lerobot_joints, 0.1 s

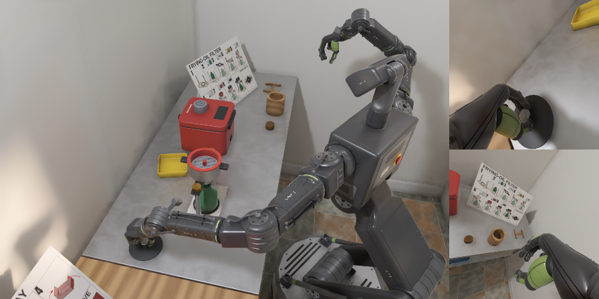R joints 120 66 -71 112 -92 107 -128, 402 -310 345, -1 0 -100, 99 -16 -1, 25, tips 15 27 124, 24 67 125, 6 67 125, -10 40 66, -21 39 59. L joints 74 95 -87 70 107 -42 -17, 387 691 33, 0 0 -100, -97 -24 0, 20, tips 15 -29 124, 24 -62 125, 7 -65 125, -10 -40 63, -21 -40 56. Torso joints 325. Base. Camera -319 1006 1049, 55 -53 -65, -70 -72 0
{"right_j1.pos": 119.9, "right_j2.pos": 65.6, "right_j3.pos": -71.5, "right_j4.pos": 111.7, "right_j5.pos": -91.6, "right_j6.pos": 106.8, "right_j7.pos": -127.9, "right_grip.pos": 26, "right_thumb_x.pos": 15.3, "right_thumb_y.pos": 26.9, "right_thumb_z.pos": 124.2, "right_index_x.pos": 23.5, "right_index_y.pos": 66.8, "right_index_z.pos": 125.0, "right_middle_x.pos": 5.8, "right_middle_y.pos": 66.6, "right_middle_z.pos": 125.1, "right_ring_x.pos": -10.2, "right_ring_y.pos": 40.2, "right_ring_z.pos": 65.8, "right_little_x.pos": -21.3, "right_little_y.pos": 39.3, "right_little_z.pos": 59.3, "left_j1.pos": 74.3, "left_j2.pos": 95.2, "left_j3.pos": -87.4, "left_j4.pos": 70.1, "left_j5.pos": 106.6, "left_j6.pos": -42.2, "left_j7.pos": -17.5, "left_grip.pos": 20, "left_thumb_x.pos": 15.1, "left_thumb_y.pos": -28.8, "left_thumb_z.pos": 124.0, "left_index_x.pos": 23.9, "left_index_y.pos": -62.0, "left_index_z.pos": 125.1, "left_middle_x.pos": 6.7, "left_middle_y.pos": -64.6, "left_middle_z.pos": 125.0, "left_ring_x.pos": -9.8, "left_ring_y.pos": -40.3, "left_ring_z.pos": 63.0, "left_little_x.pos": -20.8, "left_little_y.pos": -39.6, "left_little_z.pos": 56.3, "t1.pos": 324.7, "forward.pos": 0.0, "left.pos": 0.0, "turn_left.pos": 0.0}

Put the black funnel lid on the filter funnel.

{"right_j1.pos": 119.9, "right_j2.pos": 65.7, "right_j3.pos": -71.5, "right_j4.pos": 111.7, "right_j5.pos": -91.5, "right_j6.pos": 106.8, "right_j7.pos": -128.0, "right_grip.pos": 26, "right_thumb_x.pos": 15.5, "right_thumb_y.pos": 26.0, "right_thumb_z.pos": 124.3, "right_index_x.pos": 23.3, "right_index_y.pos": 67.0, "right_index_z.pos": 125.1, "right_middle_x.pos": 5.6, "right_middle_y.pos": 66.6, "right_middle_z.pos": 124.7, "right_ring_x.pos": -10.3, "right_ring_y.pos": 40.3, "right_ring_z.pos": 65.6, "right_little_x.pos": -20.9, "right_little_y.pos": 39.4, "right_little_z.pos": 59.5, "left_j1.pos": 75.6, "left_j2.pos": 96.4, "left_j3.pos": -83.8, "left_j4.pos": 71.9, "left_j5.pos": 103.1, "left_j6.pos": -46.4, "left_j7.pos": -14.9, "left_grip.pos": 5, "left_thumb_x.pos": 16.0, "left_thumb_y.pos": -41.0, "left_thumb_z.pos": 121.2, "left_index_x.pos": 22.8, "left_index_y.pos": -55.2, "left_index_z.pos": 122.6, "left_middle_x.pos": 6.5, "left_middle_y.pos": -58.7, "left_middle_z.pos": 123.2, "left_ring_x.pos": -9.8, "left_ring_y.pos": -40.3, "left_ring_z.pos": 60.7, "left_little_x.pos": -20.8, "left_little_y.pos": -39.6, "left_little_z.pos": 54.3, "t1.pos": 324.7, "forward.pos": 0.0, "left.pos": 0.0, "turn_left.pos": 0.0}
